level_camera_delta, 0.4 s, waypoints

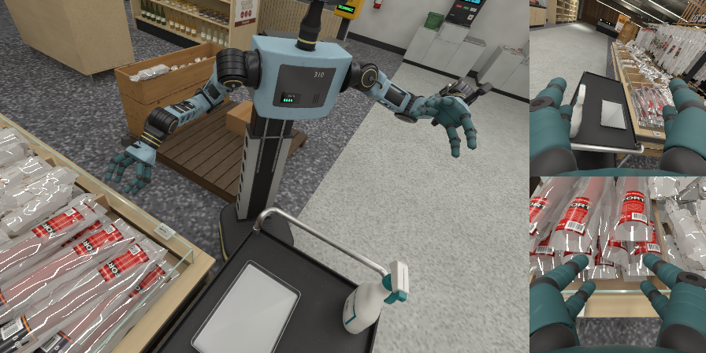R -332 593 523, -41 60 -69, -86 -1 51, 61, tips 19 -41 132, 19 37 132, -19 37 132, -19 -37 132. L 464 260 501, -61 7 -79, -75 -36 55, 112, tips 19 66 131, 19 -66 131, -19 -66 131, -19 66 131. Camera 815, 11 69 72, 99 -16 0

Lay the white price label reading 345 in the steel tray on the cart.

R621575482500499500521t500491499i500512499m500512499r500488499 L502500500500500500500
